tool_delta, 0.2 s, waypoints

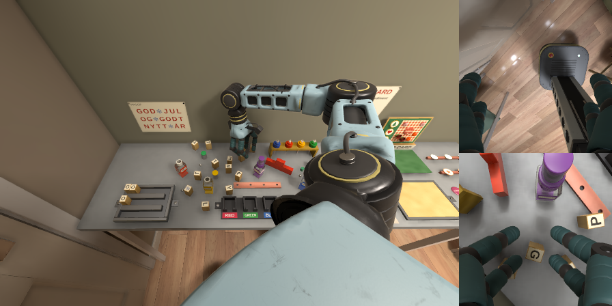R 65 520 448, 23 95 -20, -63 -1 -77, 32, tips 19 -24 131, 19 24 131, -19 23 131, -19 -24 131. L -345 298 -100, 0 100 0, 70 0 71, 112, tips 19 66 131, 19 -66 131, -19 -66 131, -19 66 131. Base. Head -46 50. Camera 595, 0 77 64, 100 0 0

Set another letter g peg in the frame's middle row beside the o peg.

R500499503501500501500i500500500m500500500r500501500 L500499500500500500500 B501500500
